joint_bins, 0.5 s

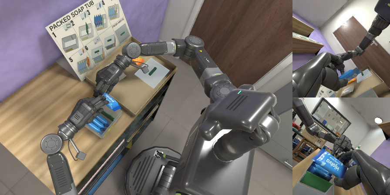R joints 69 55 -64 103 129 -42 -55, 477 -89 986, 12 56 -82, 17 80 57, 47, tips 15 18 124, 23 81 125, 7 80 125, -10 42 56, -22 41 51. L joints 58 28 -50 86 141 -62 -74, 444 -32 1013, -19 -81 -55, 13 54 -83, 31, tips 15 -24 124, 23 -70 126, 6 -70 125, -10 -40 66, -22 -39 60. Torso joints 252. Base. Camera 232 237 1733, 9 -47 -88, -90 -42 13

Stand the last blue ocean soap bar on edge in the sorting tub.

128 128 128 128 128 128 129 86 128 128 128 128 128 128 128 128 128 128 128 128 128 128 128 132 117 118 119 127 124 126 50 128 123 128 128 136 127 128 133 128 128 128 128 128 128 128 128 128 128 128
